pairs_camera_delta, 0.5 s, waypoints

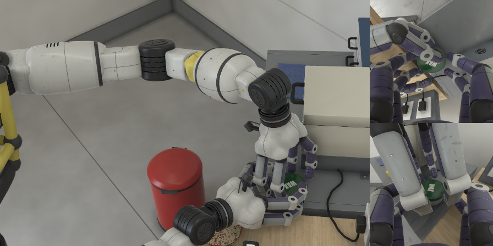R 296 181 1649, 81 -25 54, 58 53 -62, 71, tips 29 -48 235, 29 48 235, -29 52 235, -29 -53 235. L 306 173 1654, 26 78 57, 63 -58 51, 87, tips 29 56 235, 29 -56 234, -29 -56 234, -29 56 234. Camera 1353, -10 -71 -69

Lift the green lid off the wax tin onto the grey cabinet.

R: position x=+0 y=+0 z=+0 grip=+1 thumb thumb_x=+0 thumb_y=+0 thumb_z=+0 index index_x=+0 index_y=+0 index_z=+1 middle middle_x=+0 middle_y=-26 middle_z=-6 ring ring_x=+0 ring_y=+26 ring_z=-6 | L: position x=+0 y=+5 z=+4 rotation rx=-0.2 ry=+0.1 rz=-0.1 grip=-27 thumb thumb_x=+0 thumb_y=-23 thumb_z=-4 index index_x=+0 index_y=+31 index_z=-7 middle middle_x=+0 middle_y=+30 middle_z=-6 ring ring_x=+0 ring_y=-30 ring_z=-6
